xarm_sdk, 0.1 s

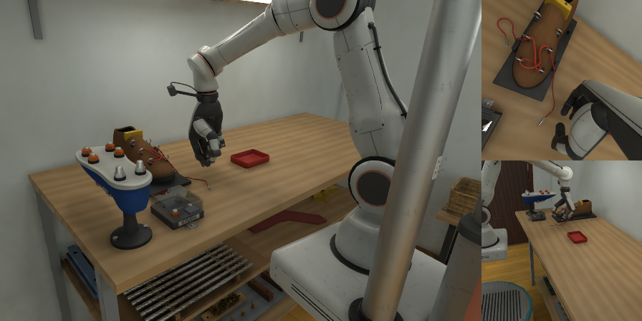R 532 127 58, -60 -3 -80, 80 -10 -59, 8, tips 24 45 154, 25 88 157, 9 62 105, -14 57 93, -30 55 85. Base. Camera -253 597 445, 75 -55 -37, -58 -82 4
arm.set_servo_cartesian([532.4, 126.9, 58.5, -143.6, 4.6, 86.3])
arm.set_gripper_position(52)
arm.move_thumb(24.3, 45.3, 154.5)
arm.move_index(25.2, 88.2, 156.8)
arm.move_middle(9.0, 61.5, 105.0)
arm.move_ring(-14.1, 57.0, 93.4)
arm.move_little(-30.2, 55.1, 84.5)
base.move(0.0, 0.0, 0.0)

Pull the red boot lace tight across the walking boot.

arm.set_servo_cartesian([531.1, 122.0, 59.7, -142.5, -0.8, 97.3])
arm.move_thumb(24.4, 45.5, 155.1)
arm.move_index(25.1, 88.2, 156.7)
arm.move_middle(8.9, 61.5, 105.1)
arm.move_ring(-14.2, 56.9, 93.5)
arm.move_little(-29.9, 56.0, 83.8)
base.move(0.1, 0.0, 0.0)
